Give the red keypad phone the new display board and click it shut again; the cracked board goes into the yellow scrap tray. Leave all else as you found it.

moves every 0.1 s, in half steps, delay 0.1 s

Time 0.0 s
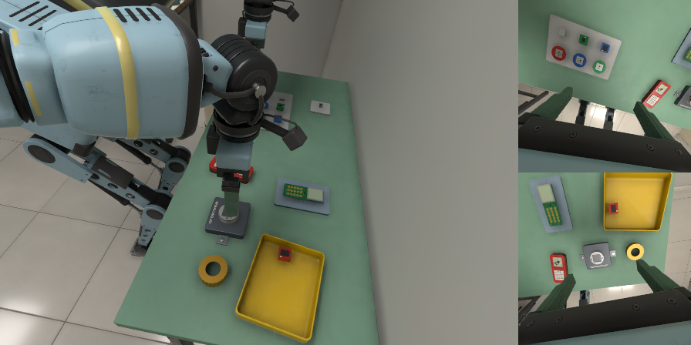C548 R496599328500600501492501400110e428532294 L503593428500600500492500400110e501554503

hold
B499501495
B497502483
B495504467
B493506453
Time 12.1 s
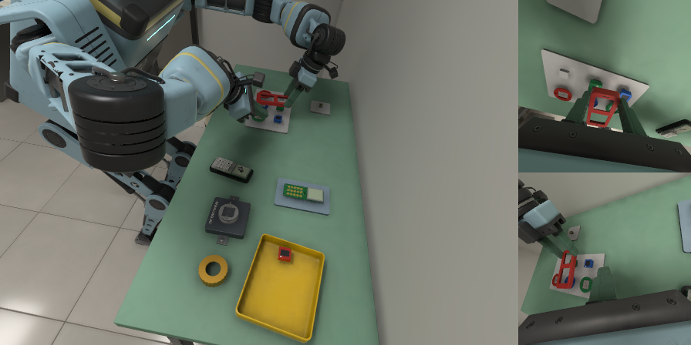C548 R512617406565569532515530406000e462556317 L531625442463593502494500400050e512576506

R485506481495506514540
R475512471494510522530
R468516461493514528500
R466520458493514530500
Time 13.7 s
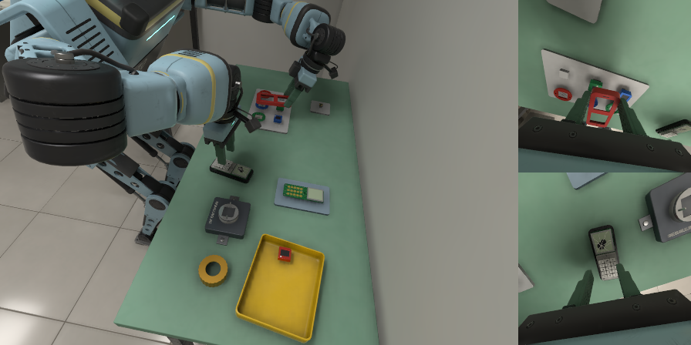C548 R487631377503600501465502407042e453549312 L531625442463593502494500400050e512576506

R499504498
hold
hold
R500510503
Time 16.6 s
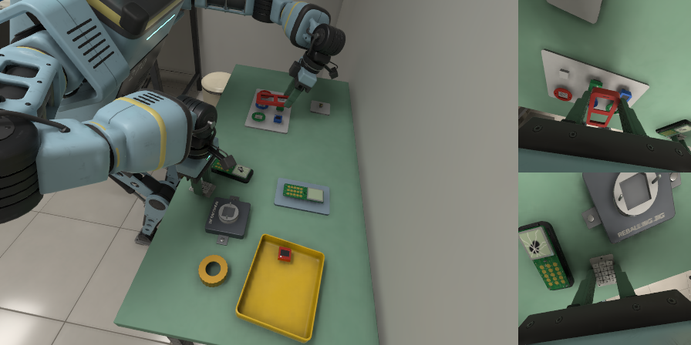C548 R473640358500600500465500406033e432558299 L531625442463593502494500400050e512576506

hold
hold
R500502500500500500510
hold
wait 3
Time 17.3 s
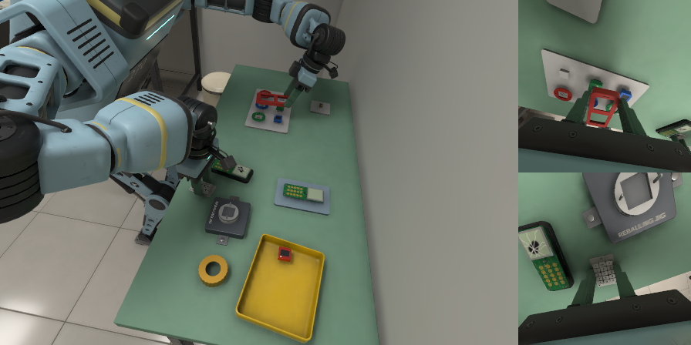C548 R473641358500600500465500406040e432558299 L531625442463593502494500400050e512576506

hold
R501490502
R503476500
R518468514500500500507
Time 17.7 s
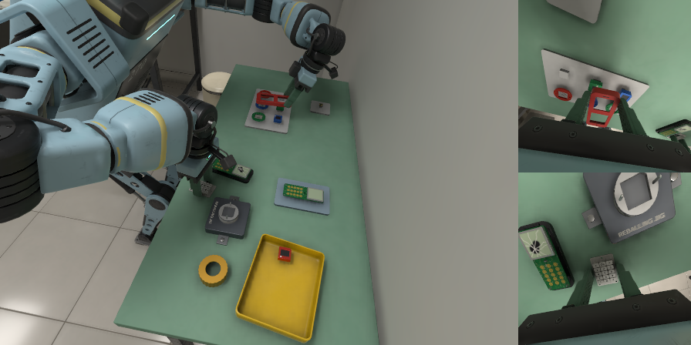C548 R474639359500600500465500406043e432558299 L531625442463593502494500400050e512576506

R544464534
R564470551
R572484558e588476549
R563498550502502499500e572490545
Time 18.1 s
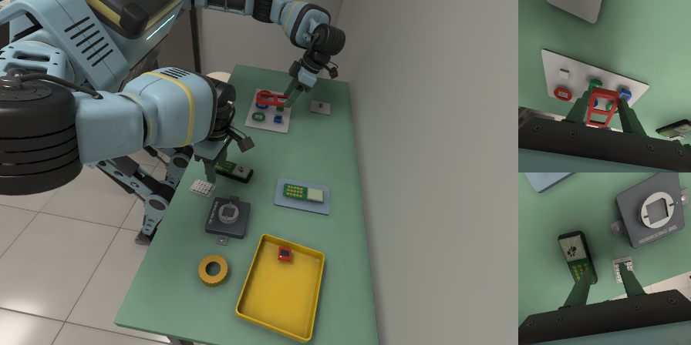C548 R484633367500600500465500406050e442552305 L531625442463593502494500400050e512576506

R545504536e549500531
R526502521e529498521
Re509502506
hold
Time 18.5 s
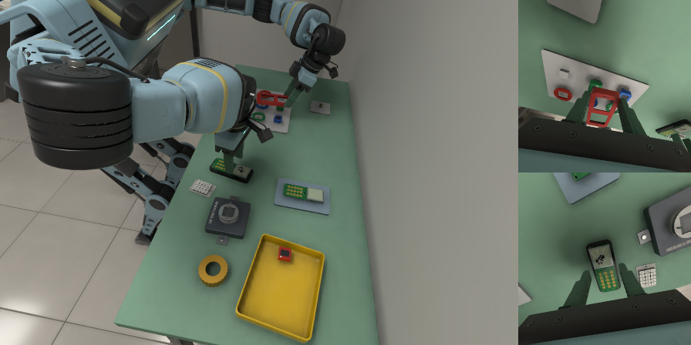C548 R493633373500600500464500407050e454550312 L531625442463593502494500400050e512576506

R499502498500500500500
R499502498
R500506500
R500520500
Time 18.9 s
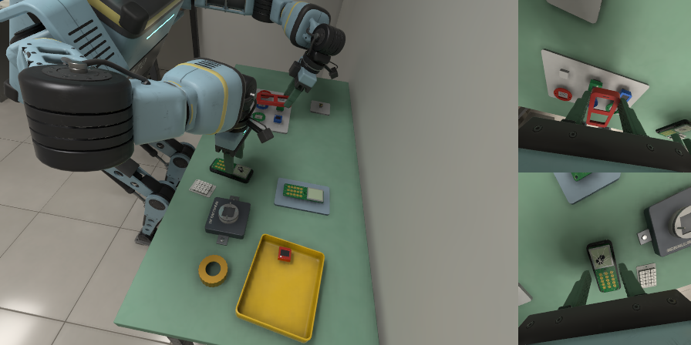C548 R493633373500600500464500407050e455551312 L531625442463593502494500400050e512576506

R500528500
R502524499
R500516500
hold
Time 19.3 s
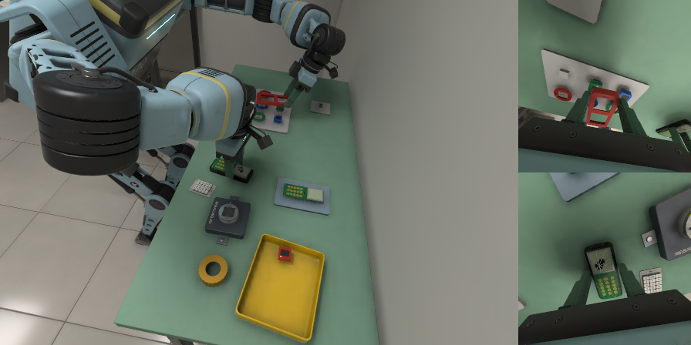C548 R493638373500600500464500407050e456553312 L531625442463593502494500400050e512576506

R500502500
R500500500500500500488
hold
hold
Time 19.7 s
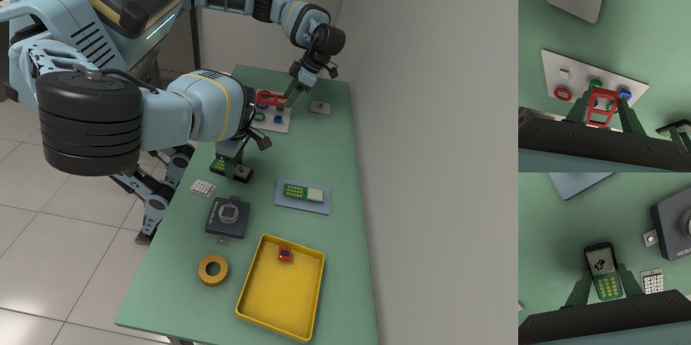C548 R493639373500600500464500407041e456553313 L531625442463593502494500400050e512576506

hold
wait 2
R502486499
R504472495
R509460476500498500500
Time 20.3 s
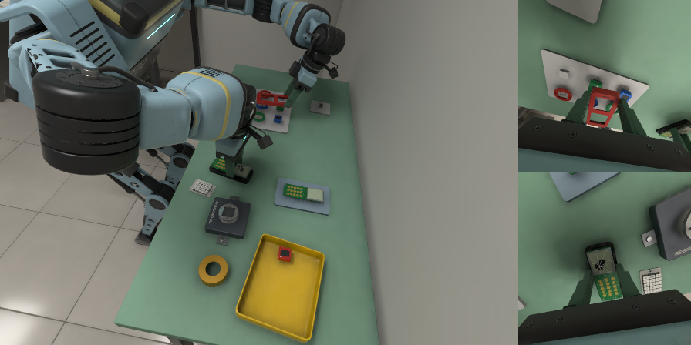C548 R493637373500600500464500407041e456553312 L531625442463593502494500400050e512576506

R521454451
R532466430500498500500
R541486416500496500500e465512477
R545498410e473520481
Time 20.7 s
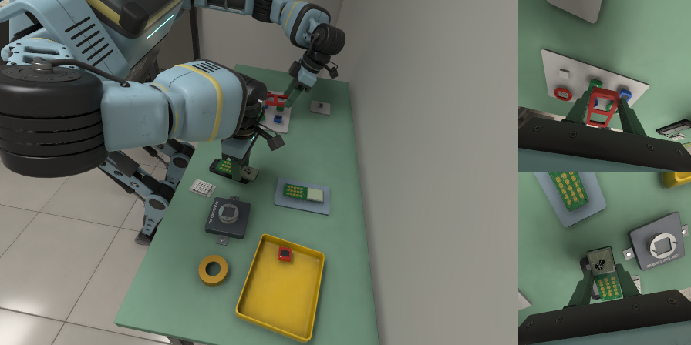C548 R498629361500600500466500406041e449550309 L531625442463593502494500400050e512576506

R544500409500496500500
R544498409
R542500410498496501500
R542502410
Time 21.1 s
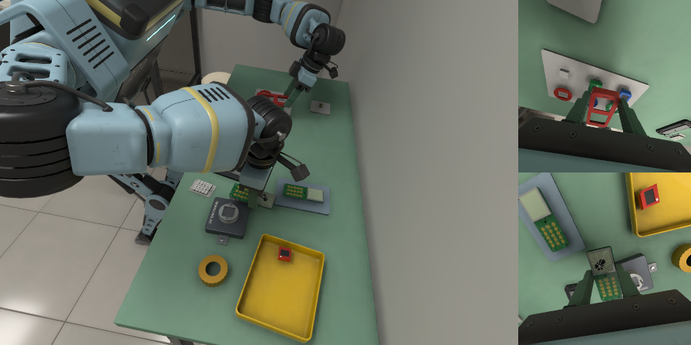C548 R508629341500600501468501405041e443553305 L531625442463593502494500400050e512576506

R544502409499496498500
R545500410499496498500
R542500413500496500500
R541502416e520518507
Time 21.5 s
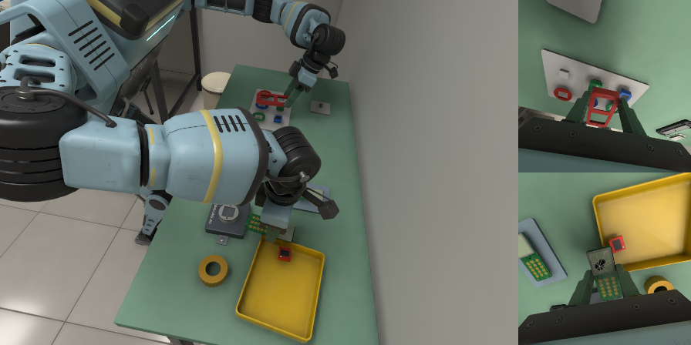C548 R518629321500600500471501404041e444554305 L531625442463593502494500400050e512576506

R537508426499498498500
R527514447499498498500
R516516468
R507510487
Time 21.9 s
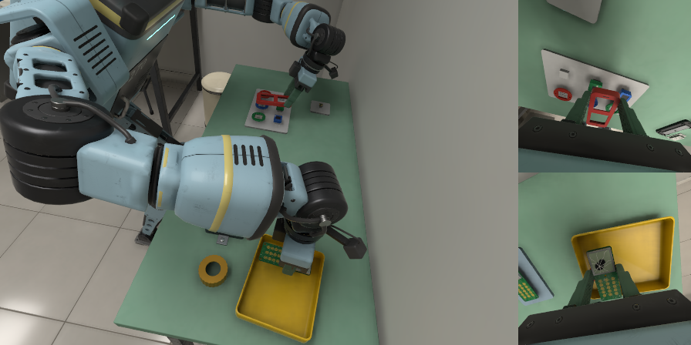C548 R525631307501600501472501404041e449558307 L531625442463593502494500400050e512576506

hold
hold
hold
R500512500
R500526500
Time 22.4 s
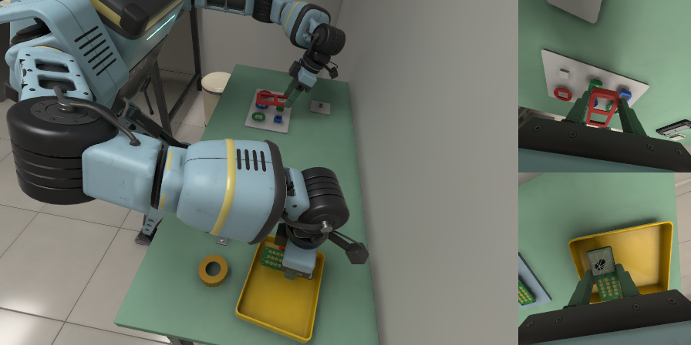C548 R525632306501600500472501404041e450559307 L531625442463593502494500400050e512576506

R500534500
R500532500
R500538500
R499542498
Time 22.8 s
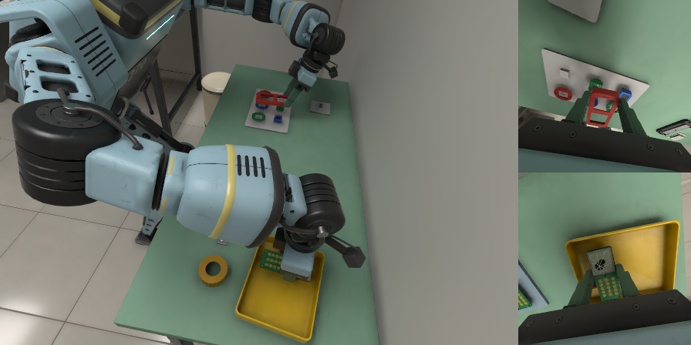C548 R525635306502600501472501404041e450560307 L531625442463593502494500400050e512576506

R499544498
hold
hold
R499528498
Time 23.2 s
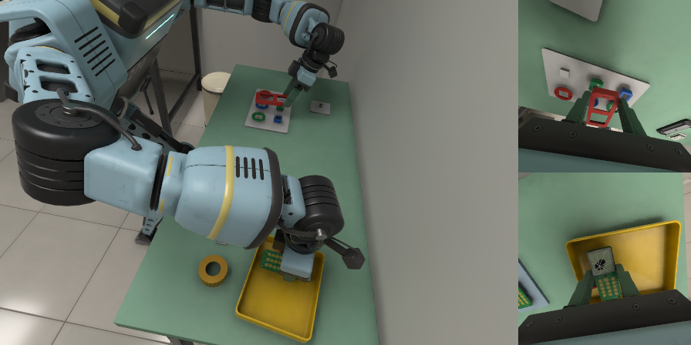C548 R525635306502600502473503404041e450561307 L531625442463593502494500400050e512576506

R499512498
R497494490
R493480475
R486482455497500500500
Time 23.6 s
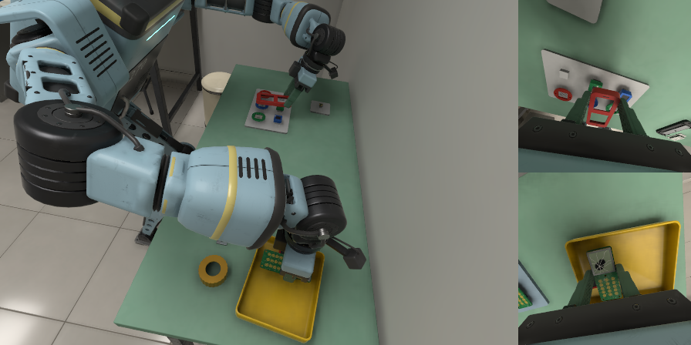C548 R525635305501600501473501404041e450560307 L532625442463593502494500400050e512576506

R483500445
R488526459
R495540481
R500536493
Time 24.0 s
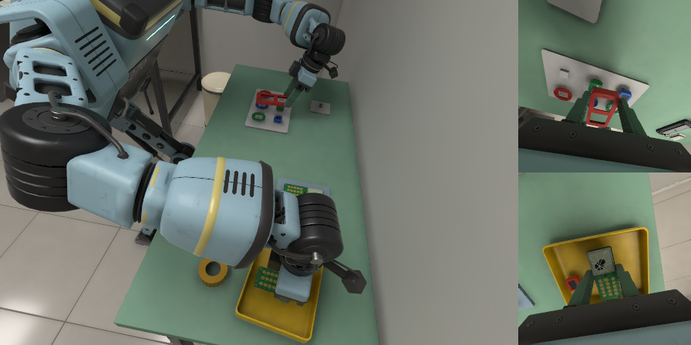C548 R522635295501600500473500404041e448561306 L531625442463593502494500400050e512576506

R500522497
R500512500
hold
hold
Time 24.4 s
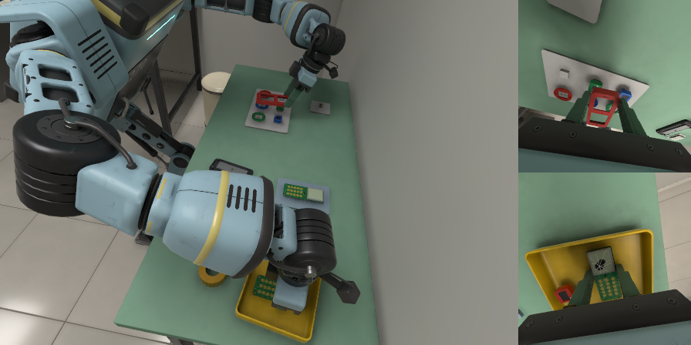C548 R522640294501600500473500404041e448563306 L531625442463593502494500400050e512576506

R500502500500500500509
hold
hold
hold
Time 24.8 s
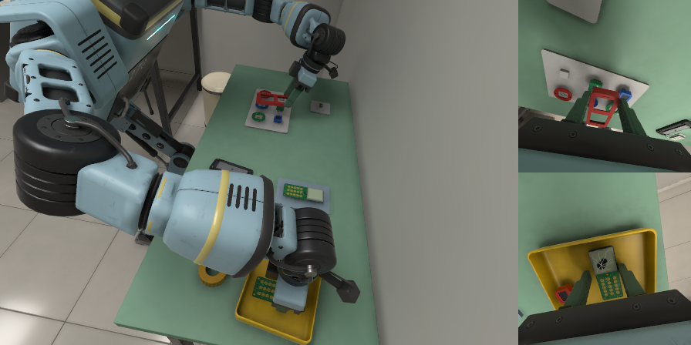C548 R522640294501600500473500404050e448563306 L531625442463593502494500400050e512576506

R500496500
R500484500
R500472500
R500468500
R504466515500498500500
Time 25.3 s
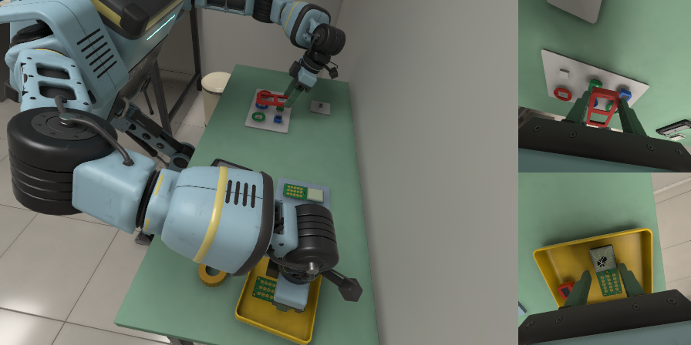C548 R522637294501600500473500404050e448561306 L531625442463593502494500400050e512576506

R512464541
R521470567500496500500e514488509
R526486583
R529496594501496502500
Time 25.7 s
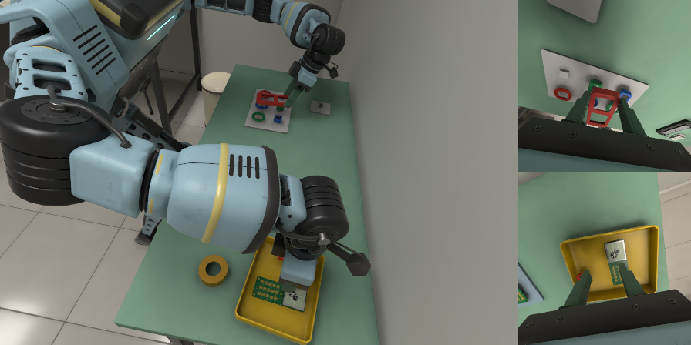C548 R525630305501600500475500403050e450558308 L531625442463593502494500400050e512576506

R530498598501494502500
R530500598
R528500597500496500500
R530500598500494500500
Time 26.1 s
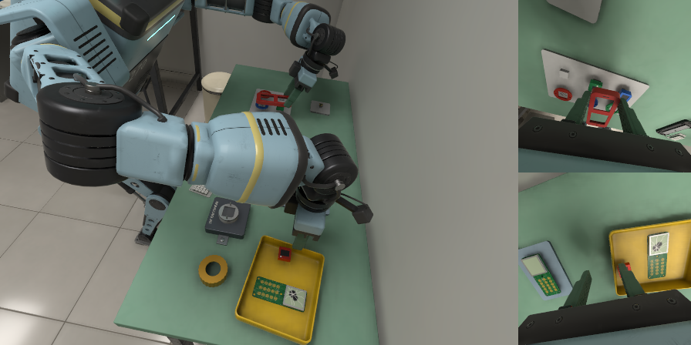C548 R531629324500600500477500403050e457556312 L531625442463593502494500400050e512576506

R530502595500496500500
R529502594500496500500e544506542
R526504586500496500500
R519512568e531516531
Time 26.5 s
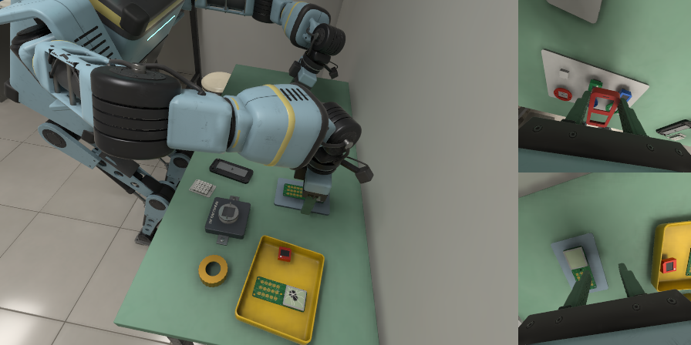C548 R537630345500600500481500402050e467555322 L531625442463593502494500400050e512576506

R514516545502498499500e519534515 Le500496500
R507516522e510540503
R502508506
hold
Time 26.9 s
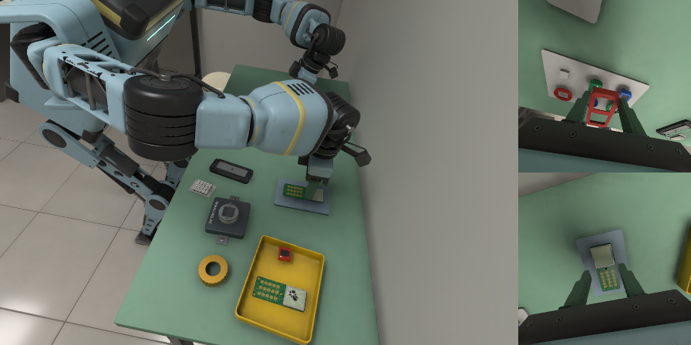C548 R541633356500600500482500402050e471561326 L531625442463593502494500400050e512576506

R500500500
hold
R499508498
R499518496
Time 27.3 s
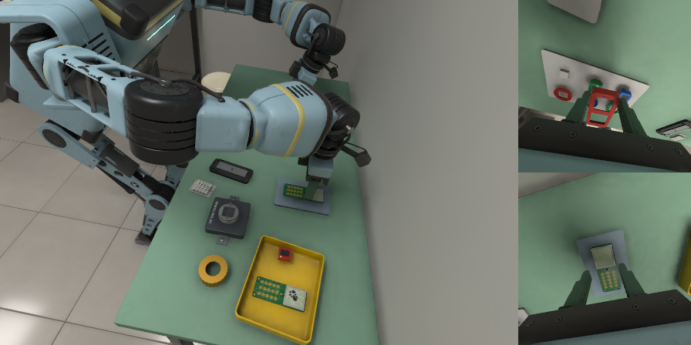C548 R541633356500600500483500402050e471562326 L531625442463593502494500400050e512576506

R499526496
R500526497
R500518500
hold
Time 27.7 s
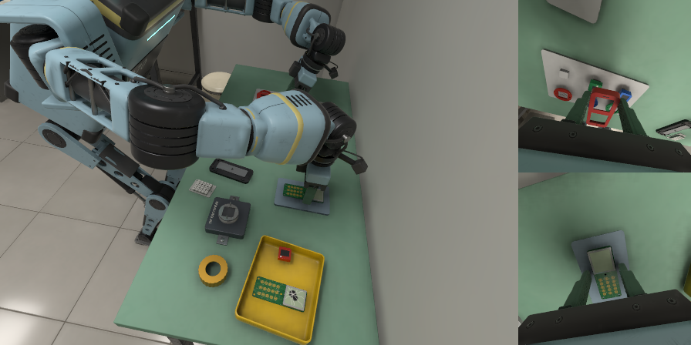C548 R540638355500600500483500402050e472564326 L531625442463593502494500400050e512576506

hold
R500500500500500500488
hold
hold
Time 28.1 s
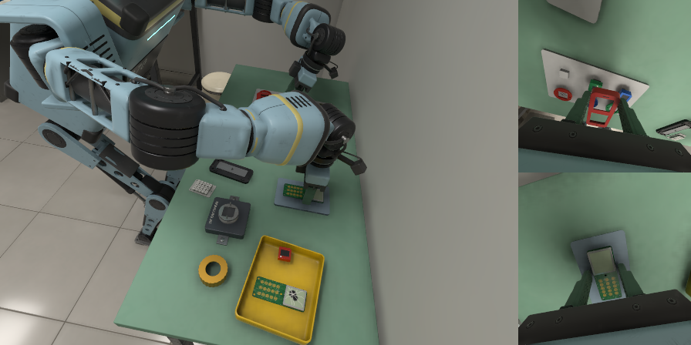C548 R540638355500600500483500402041e472564326 L531625442463593502494500400050e512576506

hold
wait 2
R499484498
R493470500
R467460513500504500500
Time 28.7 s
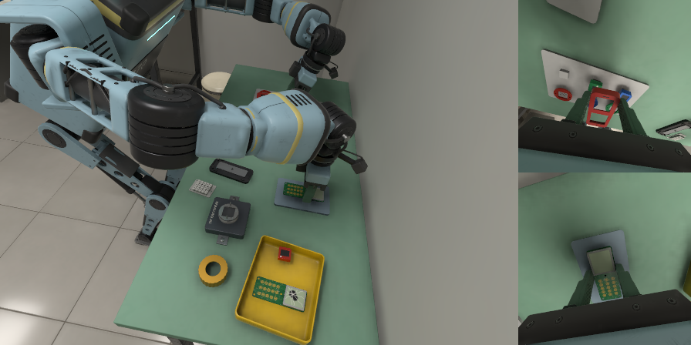C548 R540636355500600500483500402041e471563326 L531625442463593502494500400050e512576506

R438458525500506500500
R419472529500508500500
R407490533500512500500e458486462
R406500534500512500500e460496465
